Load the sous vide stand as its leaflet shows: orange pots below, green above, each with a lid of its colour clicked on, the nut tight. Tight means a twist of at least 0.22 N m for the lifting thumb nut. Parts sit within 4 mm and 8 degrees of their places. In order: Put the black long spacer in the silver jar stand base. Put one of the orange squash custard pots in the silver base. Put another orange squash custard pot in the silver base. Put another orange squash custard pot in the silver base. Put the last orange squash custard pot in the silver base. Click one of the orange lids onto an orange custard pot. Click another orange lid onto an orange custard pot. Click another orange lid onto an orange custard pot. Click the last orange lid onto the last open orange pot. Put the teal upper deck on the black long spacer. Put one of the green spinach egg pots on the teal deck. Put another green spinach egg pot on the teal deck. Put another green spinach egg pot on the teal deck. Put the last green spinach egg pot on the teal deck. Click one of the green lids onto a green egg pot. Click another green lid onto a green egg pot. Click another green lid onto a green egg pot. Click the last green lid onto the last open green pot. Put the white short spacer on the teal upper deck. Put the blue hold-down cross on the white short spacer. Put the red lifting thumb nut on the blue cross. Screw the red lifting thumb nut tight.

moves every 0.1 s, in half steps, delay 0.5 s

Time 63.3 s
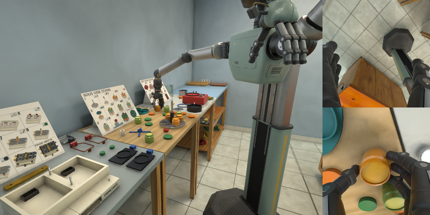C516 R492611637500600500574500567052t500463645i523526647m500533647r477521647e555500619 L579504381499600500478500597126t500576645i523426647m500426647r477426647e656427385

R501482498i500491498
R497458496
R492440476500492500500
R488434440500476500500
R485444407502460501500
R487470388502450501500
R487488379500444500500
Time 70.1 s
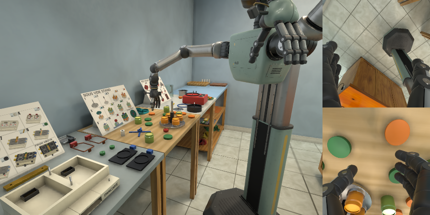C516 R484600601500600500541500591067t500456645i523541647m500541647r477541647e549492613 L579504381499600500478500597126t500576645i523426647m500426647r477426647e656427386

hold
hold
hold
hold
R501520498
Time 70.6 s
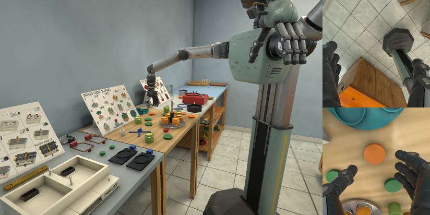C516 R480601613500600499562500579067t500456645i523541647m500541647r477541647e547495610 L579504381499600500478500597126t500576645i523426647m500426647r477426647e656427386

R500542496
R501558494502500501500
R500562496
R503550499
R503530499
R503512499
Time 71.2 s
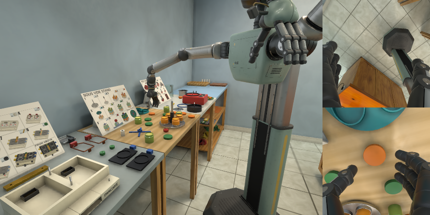C516 R480605612500600500561500579067t500456645i523541647m500541647r477541647e546497609 L579504381499600500478500597126t500576645i523426647m500426647r477426647e656427386

hold
hold
hold
Rt500503500i500497500m500497500r500497500
Rt500505500i500495500m500495500r500495500
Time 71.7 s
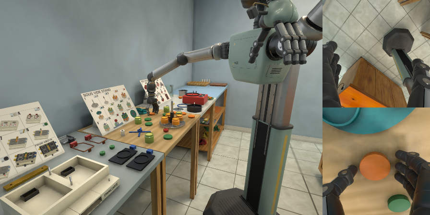C516 R479616612500600501561499579068t500456645i523541647m500542647r477542647e544504604 L579504380499600500478500597126t500576645i523426647m500426647r477426647e656427386

hold
R503504499t500505500i500495500m500495500r500495500
Rt500505500i500495500m500495500r500495500
Rt500505500i500495500m500495500r500495500
Rt500505500i500495500m500495500r500495500
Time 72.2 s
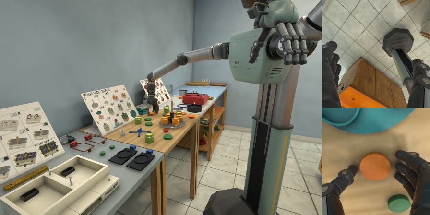C516 R479616612500600501561499579065t500458645i523541647m500541647r477541647e543504604 L579504380499600500478500597126t500576645i523426647m500426647r477426647e656427386

Rt500505500i500495500m500495500r500495500
Rt500505500i500495500m500495500r500495500
Rt500501500i500495500m500499500r500495500
Ri500495500r500495500
Rt500499500i500495500r500495500
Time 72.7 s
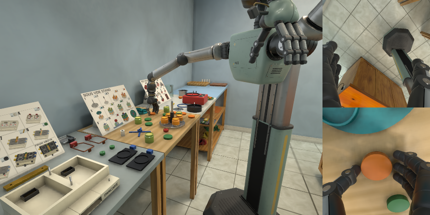C516 R480616612500600502561498579056t500464645i523537647m500537647r477538646e543504604 L579504380499600500478500597126t500576645i523426647m500426647r477426647e655427386

Ri500495500m500499500r500495500
Ri500495500r500495500
Ri500495500r500495500
Ri500494500r500495500
Rr500495500
Ri500494500r500495500
Ri500494500r500495500
Rr500495500
Rr500495500
Ri500499500r500495500
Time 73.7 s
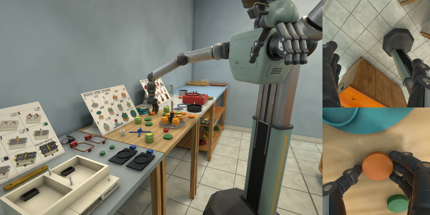C516 R480616612500600501561499579054t500466645i523530647m500538647r477530647e543504604 L579504380499600500478500597126t500576645i523426647m500426647r477426647e655427386

Rt500501500i500499500r500499500
Rt500513497i500493498m500494499r500494499
Rt500525493i500486497m500487498r500488497
Rt500532488i500481495m500483497r500483495
Rt500530489m500483497r500483495
Rt500530489i500481495m500481496r500483495
R502490496t500529489
R502464492
R507444468497498501500
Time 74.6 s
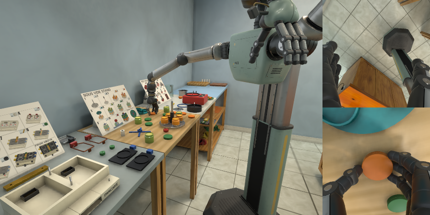C516 R480616612500600501561499579050t500468645i523528647m500536646r477526646e543504604 L579504380499600500478500597126t500576645i523426647m500426647r477426647e655427386

R521440423500496500500
R528442388500494500500e504456511
R530446374500492500500
R529452371500492500500
R529456376498492499500
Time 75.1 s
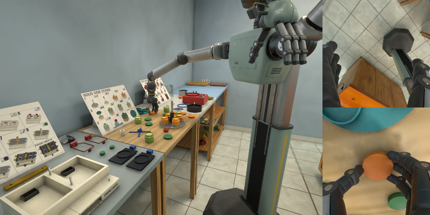C516 R479612610500600501561500579049t500469644i523527647m500536646r477525646e545500608 L578504381500600500478500597126t500576645i523426647m500426647r477426647e656427386

R525460389498492499500
R520472421501494498500
R514482451
R505492480
hold
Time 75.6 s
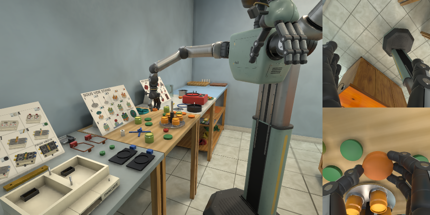C516 R487598580499600501556500583049t500469644i523527647m500536646r477525646e545491609 L579504380499600500478500597126t500576645i523426647m500426647r477426647e656427385

hold
R502498501
B500500496
B500501484
B501502467
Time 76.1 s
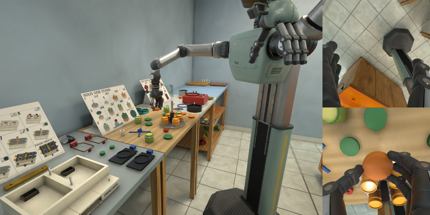C516 R490592564500600501553499585049t500469644i523527647m500536646r477525646e543489605 L579504380499600500478500597126t500576645i523426647m500426647r477426647e656427385

B501502452
B501503442
B501503435
B502503434
B501503440
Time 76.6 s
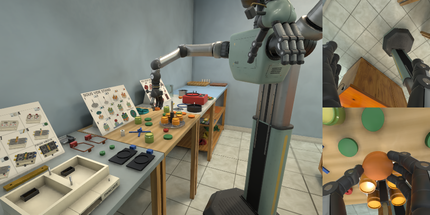C516 R492592569500600501556499583049t500469644i523527647m500536646r477525646e548489609 L575504382499600500481500598126t500576645i523426647m500426647r477426647e650427385

R503498499 B501502448
B501502461
B500501477
hold
hold
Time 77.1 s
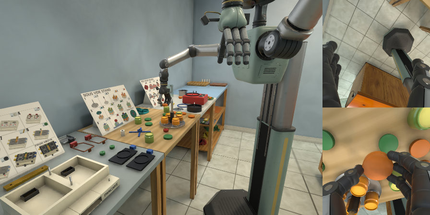C516 R510592601500600501573499568049t500469644i523527647m500536646r477525646e575489628 L548504400499600500504500600126t500576645i523426647m500426647r477426647e621427385

hold
hold
hold
hold
hold
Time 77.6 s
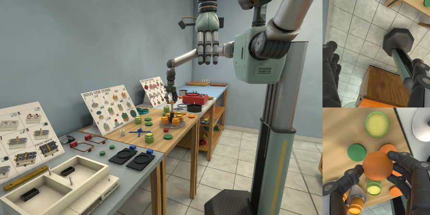C516 R521592613500600501580500561049t500469644i523527647m500536646r477525646e585489632 L539504410500600500514500599126t500576645i523426647m500426647r477426647e613427387

hold
R500498478
R495498453
R490498423499498502500
R486498399499496502500
